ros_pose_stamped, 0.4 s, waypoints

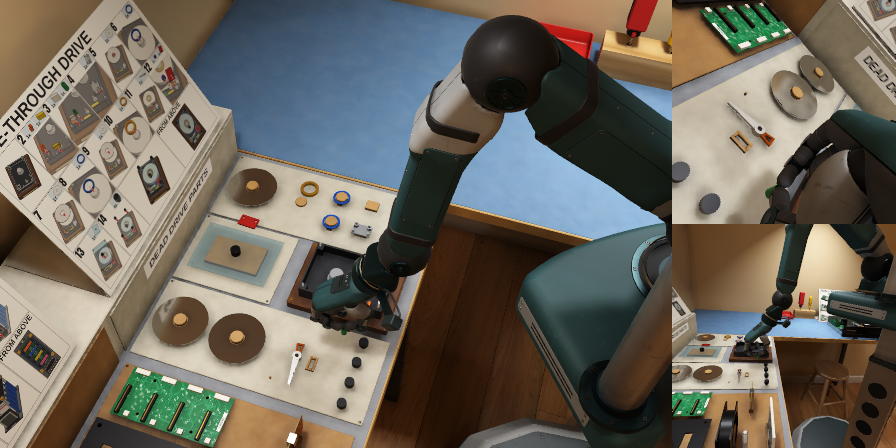R 273 395 48, -8 -12 -99, 50 85 -14, 0, tips 18 35 106, 19 54 108, 6 44 65. Base. Camera -340 606 1145, 59 -19 -79, -31 -95 0
pose: {position: {x: 0.2731, y: 0.3946, z: 0.0480}, orientation: {x: -0.264, y: -0.962, z: 0.068, w: 0.020}}
gripper: {position: 0.0000}
thumb: {thumb_x: 0.0180, thumb_y: 0.0353, thumb_z: 0.1060}
index: {index_x: 0.0188, index_y: 0.0542, index_z: 0.1081}
middle: {middle_x: 0.0062, middle_y: 0.0438, middle_z: 0.0650}
base: {forward: 0.0000, left: 0.0000, turn_left: 0.000}

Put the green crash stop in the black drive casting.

pose: {position: {x: 0.3249, y: 0.3232, z: 0.0539}, orientation: {x: -0.354, y: -0.932, z: 0.066, w: 0.028}}
gripper: {position: 0.0004}
thumb: {thumb_x: 0.0186, thumb_y: 0.0388, thumb_z: 0.1044}
index: {index_x: 0.0191, index_y: 0.0515, index_z: 0.1058}
middle: {middle_x: 0.0061, middle_y: 0.0438, middle_z: 0.0648}
base: {forward: 0.0002, left: 0.0000, turn_left: 0.000}
